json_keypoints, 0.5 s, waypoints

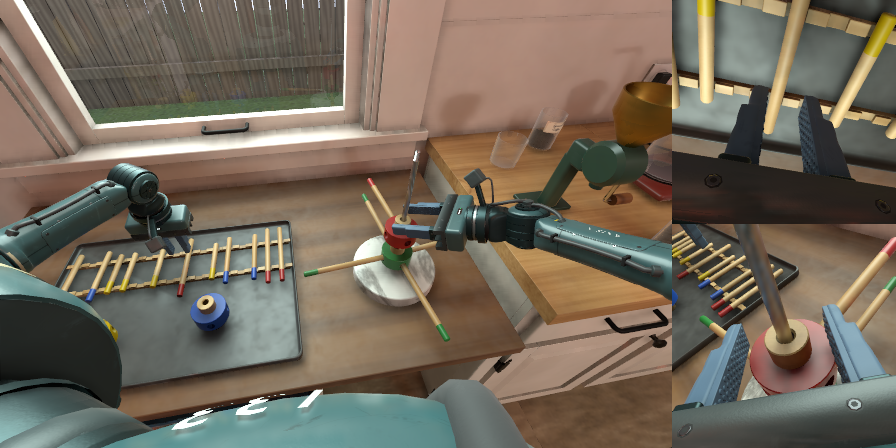R 570 60 179, 10 93 -34, 99 -11 0, 56. L 410 532 68, 12 8 -99, -51 86 0, 25. Base. Head 21 45. Camera 105 29 610, 66 25 -71, 36 -93 0
{"right": {"points": [557.5, -52.7, 220.1, 532.0, 63.8, 179.3, 607.9, 55.3, 179.3]}, "left": {"points": [396.2, 523.3, 186.6, 399.1, 551.6, 67.9, 421.8, 513.0, 67.6]}, "base": [0.0, 0.0, 0.000], "head": [0.364, 0.786]}

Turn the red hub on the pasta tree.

{"right": {"points": [558.3, -52.6, 215.8, 550.8, 61.9, 175.0, 590.9, 57.4, 175.0]}, "left": {"points": [395.9, 519.6, 141.0, 398.8, 548.0, 22.4, 421.5, 509.4, 22.1]}, "base": [0.2, -0.2, -0.001], "head": [0.361, 0.785]}
